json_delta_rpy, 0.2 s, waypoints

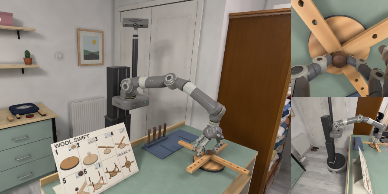R 804 65 91, 0 0 -100, -58 -81 0, 29, tips 0 -28 175, 30 94 177, 0 25 178, -30 94 177. Base. Camera 1264 -997 710, -69 68 -25, 70 72 4

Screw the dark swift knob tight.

{"arm": {"position": {"x": -0.5, "y": 0.3, "z": -0.1}, "rotation": {"roll": 0.0, "pitch": 0.0, "yaw": -6.4}, "grip": 0.09, "thumb": {"thumb_x": 0.0, "thumb_y": 17.5, "thumb_z": -6.5}, "index": {"index_x": 0.0, "index_y": 1.0, "index_z": -0.1}, "middle": {"middle_x": 0.0, "middle_y": -28.0, "middle_z": -12.0}, "ring": {"ring_x": 0.0, "ring_y": 0.4, "ring_z": 0.1}}}
